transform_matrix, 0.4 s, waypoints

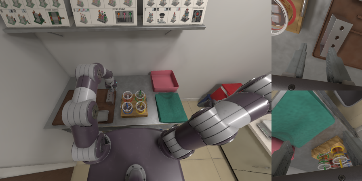R 262 -472 307, 19 31 -93, -85 53 1, 94. L 533 187 236, 10 1 -99, -13 99 0, 38. Base. Camera 16 -5 927, 59 -2 -81, -4 -100 0
right matrix: -0.491 -0.851 0.186 0.262 -0.791 0.525 0.313 -0.472 -0.365 0.007 -0.931 0.307; gripper: 0.094
left matrix: -0.986 -0.127 0.104 0.533 -0.127 0.992 0.009 0.187 -0.104 -0.004 -0.995 0.236; gripper: 0.038
base: 0.000 0.000 0.000

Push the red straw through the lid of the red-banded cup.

right matrix: -0.492 -0.851 0.186 0.262 -0.791 0.525 0.313 -0.471 -0.364 0.007 -0.931 0.307
left matrix: -0.984 -0.125 0.128 0.607 -0.123 0.992 0.020 0.258 -0.129 0.004 -0.992 0.233
